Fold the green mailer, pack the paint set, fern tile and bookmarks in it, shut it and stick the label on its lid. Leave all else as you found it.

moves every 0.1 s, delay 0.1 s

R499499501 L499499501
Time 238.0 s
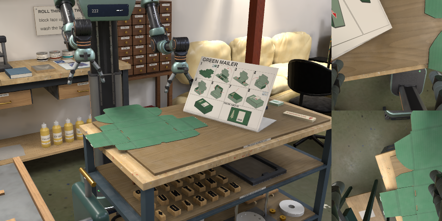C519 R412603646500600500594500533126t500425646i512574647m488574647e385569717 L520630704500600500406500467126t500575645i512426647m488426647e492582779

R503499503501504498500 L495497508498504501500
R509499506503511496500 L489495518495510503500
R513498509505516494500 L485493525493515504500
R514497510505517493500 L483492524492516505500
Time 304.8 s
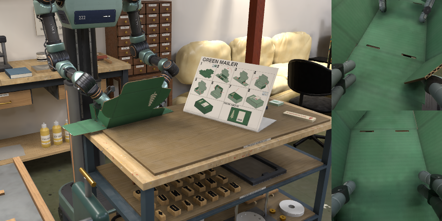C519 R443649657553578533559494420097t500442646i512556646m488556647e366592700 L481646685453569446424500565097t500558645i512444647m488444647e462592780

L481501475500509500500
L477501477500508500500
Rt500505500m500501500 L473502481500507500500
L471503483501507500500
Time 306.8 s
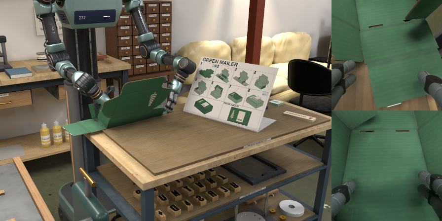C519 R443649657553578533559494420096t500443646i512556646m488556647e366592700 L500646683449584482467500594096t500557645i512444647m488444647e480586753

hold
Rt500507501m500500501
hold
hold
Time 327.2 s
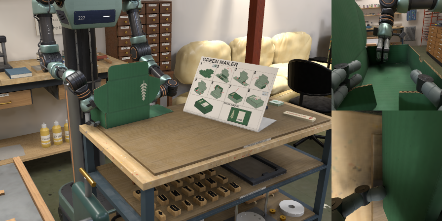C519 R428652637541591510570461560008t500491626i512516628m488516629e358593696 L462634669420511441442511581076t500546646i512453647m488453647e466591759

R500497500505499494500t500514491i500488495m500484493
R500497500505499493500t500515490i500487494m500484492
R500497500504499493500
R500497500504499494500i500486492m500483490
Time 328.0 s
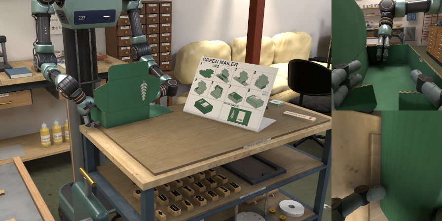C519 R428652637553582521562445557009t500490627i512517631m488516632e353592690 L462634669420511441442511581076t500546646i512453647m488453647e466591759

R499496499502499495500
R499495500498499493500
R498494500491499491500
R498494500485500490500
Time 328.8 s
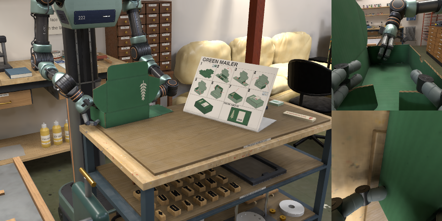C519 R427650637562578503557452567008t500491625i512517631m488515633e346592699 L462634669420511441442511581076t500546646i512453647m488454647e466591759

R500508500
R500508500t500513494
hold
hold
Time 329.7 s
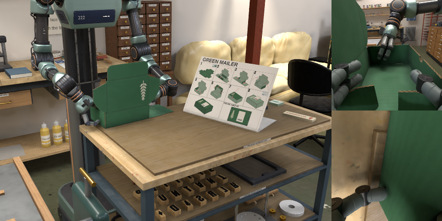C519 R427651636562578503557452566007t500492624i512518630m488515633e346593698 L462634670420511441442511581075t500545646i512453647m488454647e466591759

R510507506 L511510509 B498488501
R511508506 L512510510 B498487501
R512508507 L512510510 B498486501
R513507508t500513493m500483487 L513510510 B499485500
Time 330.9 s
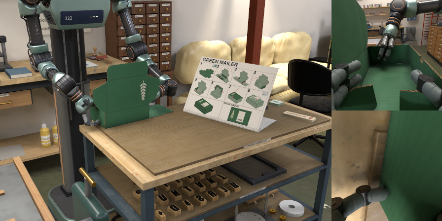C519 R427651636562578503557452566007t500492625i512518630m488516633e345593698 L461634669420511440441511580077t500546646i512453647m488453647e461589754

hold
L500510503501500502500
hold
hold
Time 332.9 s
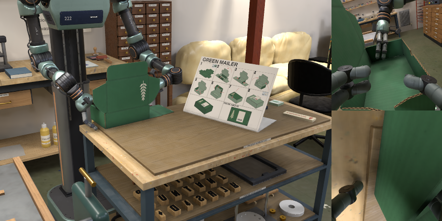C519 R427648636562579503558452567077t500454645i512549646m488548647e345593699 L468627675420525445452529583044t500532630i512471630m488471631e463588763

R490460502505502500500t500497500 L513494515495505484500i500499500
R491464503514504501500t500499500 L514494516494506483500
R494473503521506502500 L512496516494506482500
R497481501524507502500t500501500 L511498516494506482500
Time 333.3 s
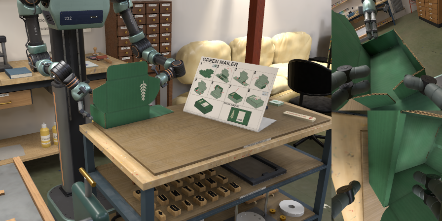C519 R424634638561579510561445558081t500450645i512548647m488548647e343593698 L473625681423539449467544583045t500532629i512470631m488470631e466587769

R498488501525508502500 L509502517494506482500
R498490502526508502500 L508504519494506482500
R497491503525508502500 L505506520494506482500
R497491503525508502500 L504507520494506482500
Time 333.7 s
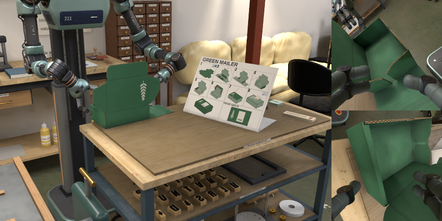C519 R423629639561573531568432528080t500451645i512548647m488548647e342593686 L477627688432554451488557581045t500532629i512470631m488470631e468585777

R498492503525508502500 L504508520494506482500
R498492502525508502500 L504509520495506482500
R498494502525508502500 L503509520495506483500
R498495502525508501500 L503509520494506483500
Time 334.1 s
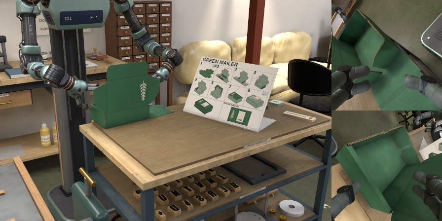C519 R423625640563561548572431494080t500451645i512548647m488548647e340592678 L480631697443567452511563577045t500532629i512470631m488470631e468582788

R499497503524508501500 L504510520494506482500
R499498503525508502500 L504511521494506482500
R500500503525508502500 L503518520494505483500
R500501503525508502500 L502528518495505484500
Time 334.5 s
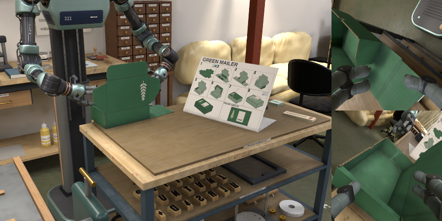C519 R423624641568543560571441462080t500451645i512548647m488548647e339591673 L482636705457576451534564569045t500532629i512470631m488470631e468576800

R501503503524508502500 L502538512497503489500
R501506502525508502500 L501546506
R501508502525508502500 L499536501
R502509503525508502500 L498518500500500500500
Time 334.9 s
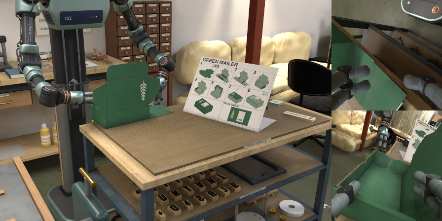C519 R424625642574523563567462436080t500451645i512548647m488548647e340590670 L483653709465579449544562565045t500532629i512470631m488470631e461578801

R502508504525508502500
R502508505524508502500
R501510504518506502500
R500513502508503501500
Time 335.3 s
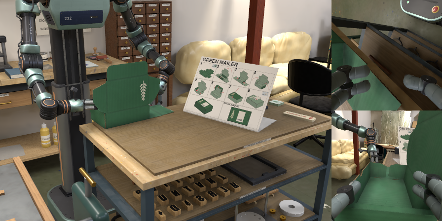C519 R425628643580504559559490420080t500451645i512548647m488548647e342590670 L483655709465579449544562565045t500532629i512470631m488470631e459580799

R500513501
R502511502
R502507502
hold
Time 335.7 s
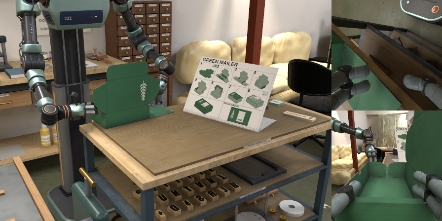C519 R426632644581502558558492419080t500451645i512548647m488547647e345589668 L483655709465579449544562565045t500532629i512470631m488470631e459580799

hold
R500505502502499501500
hold
hold
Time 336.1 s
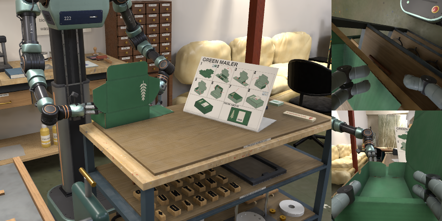C519 R426632644581501558558491419080t500451645i512548647m488548646e345589668 L482655709465579449544562565045t500532629i512470631m488470631e459580798

Rt500499500
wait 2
Rt500499501 L500498501
Rm500501501
L500499501
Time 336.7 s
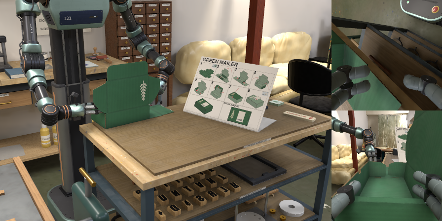C519 R426632644581501558558491419080t500451645i512548647m488548646e345589667 L482655709465579449544562565045t500532629i512470631m488470631e459580799

hold
hold
R500506502 L504498495
R500508501t500499499 L506495490500501500500
R500509501m500499499 L507494487
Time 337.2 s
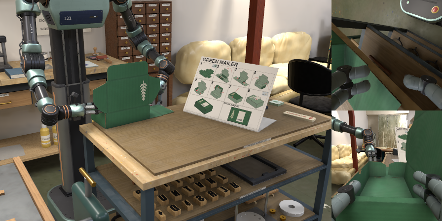C519 R426632644581501558558491419081t500451646i512548647m488549647e345589667 L483654709465579449544562565045t500532629i512470631m488470631e459580799

R499510502 L507494487500502500500
L505490487499503500500
Rm500501500 L503484488498504501500
L502477490495506505500
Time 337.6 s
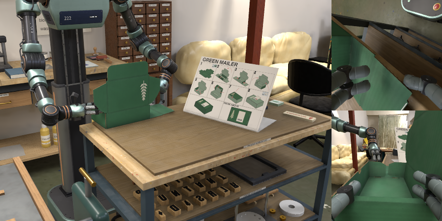C519 R426633644581501558558491419080t500451645i512548647m488547646e346588667 L485651704464578449546562563045t500532629i512470631m488470631e461582794

L501472492491508508500
L497469490489509510500
R498510502 L494468487488509511500
L491469483488509512500
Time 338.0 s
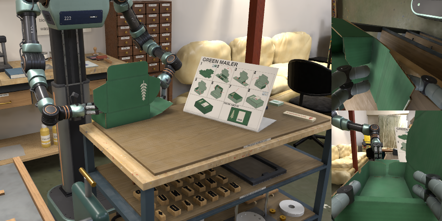C519 R426633644581501558558491419080t500451645i512548647m488548646e346588667 L485640701452569446545573551045t500532630i512470631m488470631e467580793

Rt500499500 L490473482489508512500
L490478481489508512500t500499500
L490481481489508512500
R498510502502500502500 L489484480490508512500
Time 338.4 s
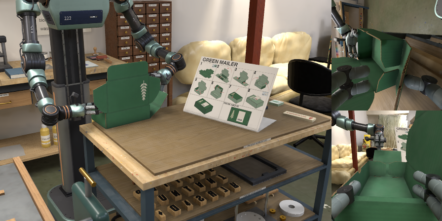C519 R426633644581501558558491419080t500451645i512548647m488548646e346588667 L481628694435549442537587532046t500532630i512470631m488470631e470581786

L488485479491508513500t500498500
L487486477490506514500
L486489476490503514500
Rt500499501 L486492474490501515500
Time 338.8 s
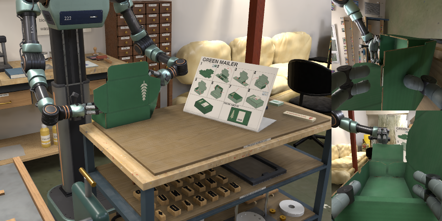C519 R426633644581501558558491419080t500451645i512548647m488548646e346589667 L476621686422528444523596516045t500531630i512470631m488470631e469585774

L487496474490500515500
L492508483493500512500
Rt500499500 L497521493496500507500
L501527499500500500500t500501500
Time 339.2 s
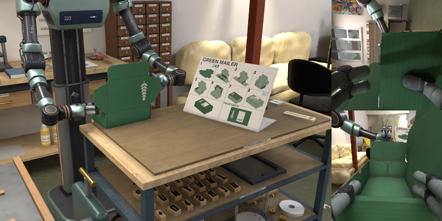C519 R426633644581501558558491419080t500451646i512548647m488548646e346589667 L471620677418503443503600502043t500530629i512470631m488470631e467587761

L501527500504499493500
L500521499507499487500t500502500
L498515497508500484500
Rt500500499 L498510496507499482500
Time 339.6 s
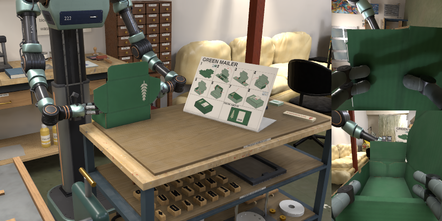C519 R426633644581501558558491419080t500451646i512548647m488548647e346589667 L471630677419511443510599506044t500531629i512469631m488470631e467587758

Rm500501501 L497507495506499481500
L497506495505498481500
L497505494505498481500
L497505494504498480500
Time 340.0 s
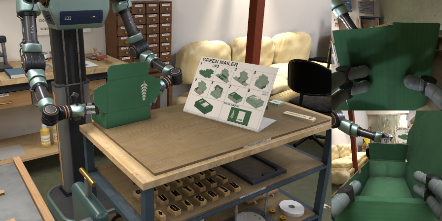C519 R426633644581501558558491419080t500452645i512548647m488549647e346589667 L470634675426537444535593514046t500532629i512468630m488470631e463588764

Rt500498500m500499500 L497504493503498481500i500502501
L499503495502498488500i500503501
L500502497
Li500503501
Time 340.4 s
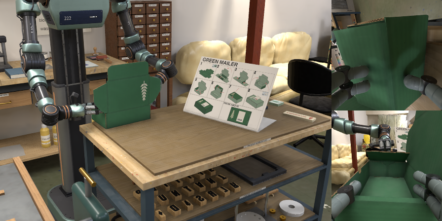C519 R426633644581501558558491419080t500452645i512548647m488549647e346589667 L470636674439556444556581519046t500532629i512468630m488470631e457590767

Rt500498500m500499499 L500502498
Lt500495500i500505500m500504500
Rt500498500 L500505496504499495500t500494500m500505500
Rm500499500 L500508494508497488500t500494500i500505500m500505500
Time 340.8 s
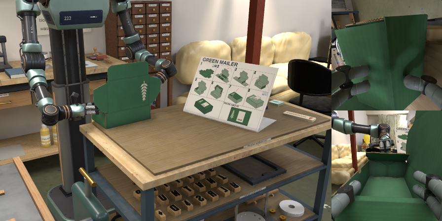C519 R426633644581501558558491419080t500451645i512548647m488548646e346589667 L470636674439556444556580520044t500531629i512468631m488470631e457590768

L501511492511496485500i500505500m500505500
Rt500498500 L502513492512496484500t500498500i500501500m500505500
L503515492512496484500t500503500m500505500
L503515493513496485500t500501499i500502499m500502499
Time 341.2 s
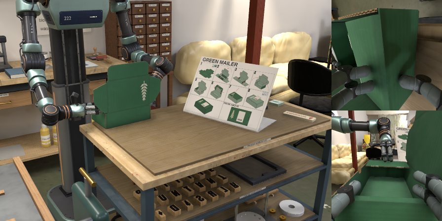C519 R426633644581501558558491419080t500451645i512548647m488548646e346589667 L470640672454573450569565532035t500525629i512471631m488476631e451592764

Rt500498500 L503515494513496485500t500499499i500503499m500503499
L503516495512496484500
L503516496512497485500
Rm500500501 L503515497511497487500t500498500i500503500m500505499
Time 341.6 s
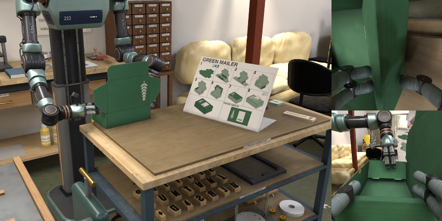C519 R426633644581501558558491419080t500451645i512548647m488547646e346589667 L472645669474589461578543545034t500525628i512473630m488475630e441593756

L503512498507498491500t500498500m500506499
L502509499t500497499i500503499m500506499
L502508501t500497499i500503499m500506499
L501506501t500496499i500503499m500506499
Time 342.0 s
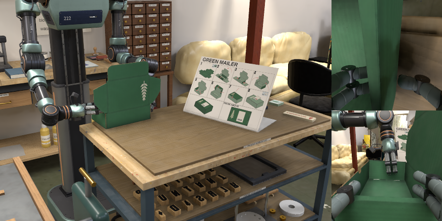C519 R426633644581501558558491419081t500451645i512548647m488548647e346589667 L473650669487595470582527551029t500523628i512475630m488479630e435592751

L502505501i500504499
Lt500497499m500507498
Rm500500499 Lt500497499i500504499m500508498
Lt500496499i500505499m500509498
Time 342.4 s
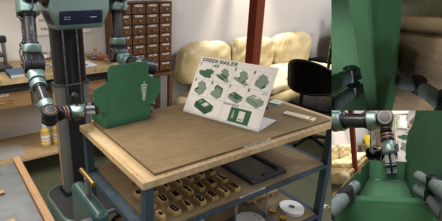C519 R426633643581501558558491419081t500451645i512548647m488548647e346589667 L473651669487595470582527551024t500520627i512477629m488479630e435592751

L503503501
Lt500495498i500505499
L503504501i500505499m500510497
Li500506499
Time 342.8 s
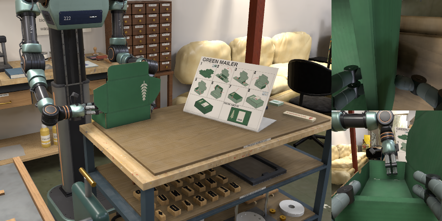C519 R426633644581501558558491419080t500451646i512548647m488548646e346588667 L473651669487595470582527551023t500519627i512478629m488480630e435592751

Lt500494497
L503504502i500506498m500511497
L503503502499500502500t500493497i500507498
L504503502498501505500t500493496m500512496
Rm500500501 L504503502497502506500i500508497
L504502502496502506500t500492496m500513495
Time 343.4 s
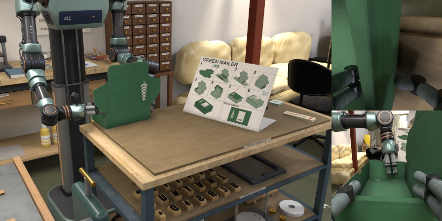C519 R426633644581501558558491419080t500451646i512548647m488548646e346588667 L473651669485594468581530550023t500518627i512478629m488480630e437592752

L503501502496501507500i500509496
L503501502496501507500t500492496i500510496m500514494
L503501502496501507500t500491496i500511495m500515493
L503500502496501507500
